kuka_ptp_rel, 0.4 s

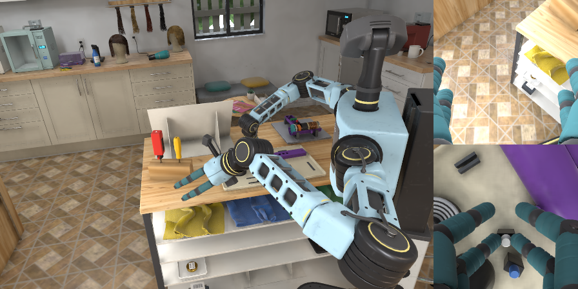R joints 93 53 -115 103 -107 86 55, 456 -322 51, -1 -37 -93, -100 2 0, 19, tips 19 -18 131, 19 17 131, -19 13 131, -19 -12 131. L joints 81 99 -63 139 -99 52 -60, 463 277 315, 75 -25 -61, -32 -95 0, 112, tips 19 66 131, 19 -66 131, -19 -66 131, -19 66 131. Torso joints 686. Base. Camera 150 930 793, 32 -83 -46, -94 -33 -6

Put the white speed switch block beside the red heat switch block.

R: PTP_REL {A1 -0.02, A2 -0.02, A3 0.00, A4 -0.08, A5 0.02, A6 -0.03, A7 -0.05}
R: GRIP(18.9)
R: SET_middle({middle_x 0.0, middle_y -7.5, middle_z -1.1})
R: SET_ring({ring_x 0.0, ring_y 7.0, ring_z -0.6})
L: PTP_REL {A1 -0.01, A2 -0.10, A3 0.00, A4 -0.05, A5 -0.06, A6 0.05, A7 0.04}
